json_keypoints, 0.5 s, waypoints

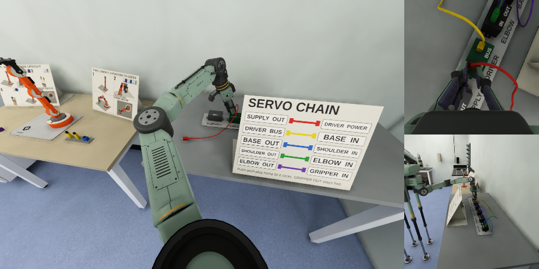R 877 -71 79, 12 -42 -90, -93 -37 5, 16. Base. Camera 236 10 502, 71 9 -70, 12 -99 0
{"arm": {"points": [862.6, -20.6, 186.7, 893.2, -64.4, 77.8, 860.1, -77.5, 79.6]}, "base": [0.0, 0.0, 0.000]}

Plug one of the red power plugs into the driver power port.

{"arm": {"points": [864.3, -23.1, 177.8, 890.3, -67.1, 68.4, 865.2, -77.0, 69.7]}, "base": [0.0, -0.2, 0.000]}
